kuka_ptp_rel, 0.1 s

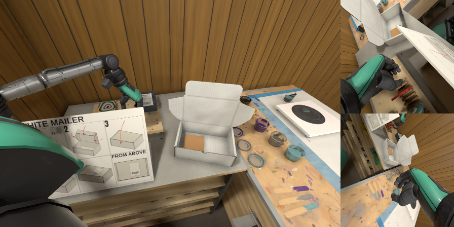R joints -1 57 25 124 90 -88 -49, 384 -318 293, 24 -8 -97, 35 94 1, 25, tips 15 27 124, 21 67 125, 4 66 125, -13 67 122, -27 69 109. L joints 54 78 -57 90 97 -75 -48, 425 435 174, -22 25 -94, -53 78 33, 21, tips 15 -29 125, 21 -65 125, 4 -65 125, -12 -65 122, -28 -68 109. Torso joints 339. Base. Head 29 40. Camera 92 41 602, 64 37 -67, 48 -88 -2

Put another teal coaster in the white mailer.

R: GRIP(25.2)
L: PTP_REL {A1 -2.03, A2 2.27, A3 0.24, A4 -2.72, A5 4.81, A6 2.14, A7 -5.16}
L: GRIP(21.2)
